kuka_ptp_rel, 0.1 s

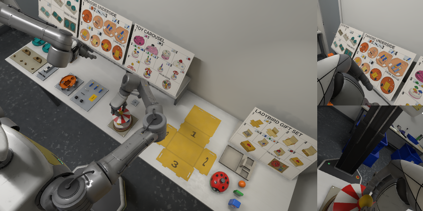R joints 76 26 -87 65 -59 87 60, 524 1 960, -1 1 -100, -98 22 1, 18, tips 15 32 134, 26 67 135, 6 64 135, -11 47 60. L joints 130 64 -116 122 -111 75 -18, 602 202 1263, 55 -27 -79, -44 -90 0, 15, tips 15 -29 134, 16 -73 135, 7 -47 80, -11 -43 71. Torso joints 824. Base. Camera 201 -449 2015, 41 24 -88, 57 -82 4

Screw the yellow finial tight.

R: PTP_REL {A1 -1.50, A2 3.07, A3 0.85, A4 4.14, A5 -0.03, A6 -7.29, A7 10.01}
R: GRIP(2.8)
L: GRIP(14.7)
